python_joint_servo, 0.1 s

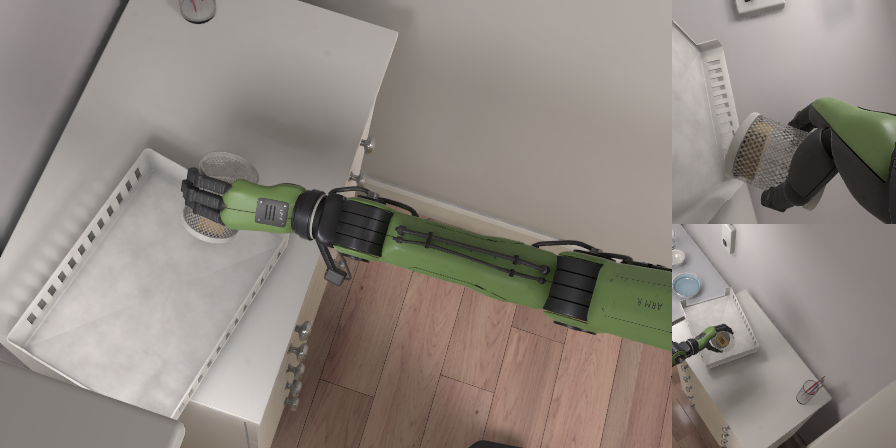R joints 14 21 78 -17 -21, 661 -366 156, 59 -51 -62, 80 39 45, 70, tips 16 6 124, 21 91 125, 4 90 125, -13 89 122. Torso joints 910. Camera 493 101 1285, 0 -37 -93, -98 -18 7
arm.servo_j([0.252, 0.358, 1.364, -0.304, -0.367])
arm.gripper.move(0.070)
arm.move_thumb(0.016, 0.006, 0.124)
arm.move_index(0.021, 0.091, 0.125)
arm.move_middle(0.004, 0.090, 0.125)
arm.move_ring(-0.013, 0.089, 0.122)
torso.move(0.910)

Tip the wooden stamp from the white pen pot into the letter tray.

arm.servo_j([0.262, 0.340, 1.355, -0.302, -0.334])
arm.gripper.move(0.055)
arm.move_thumb(0.015, 0.031, 0.122)
arm.move_index(0.021, 0.076, 0.125)
arm.move_middle(0.004, 0.083, 0.124)
arm.move_ring(-0.012, 0.085, 0.122)
